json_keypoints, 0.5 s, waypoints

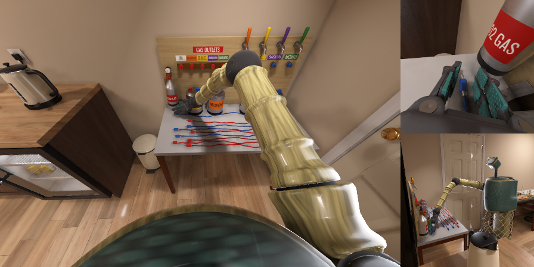R 1016 74 53, 47 68 -57, 82 -57 0, 36. Base. Camera 130 -10 686, 69 -8 -72, -12 -99 0
{"arm": {"points": [960.2, -7.7, 121.2, 993.3, 89.7, 53.3, 1039.6, 57.6, 53.3]}, "base": [0.0, 0.0, 0.000]}

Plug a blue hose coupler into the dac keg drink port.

{"arm": {"points": [961.0, -8.0, 98.1, 994.6, 89.3, 30.3, 1040.8, 57.2, 30.4]}}
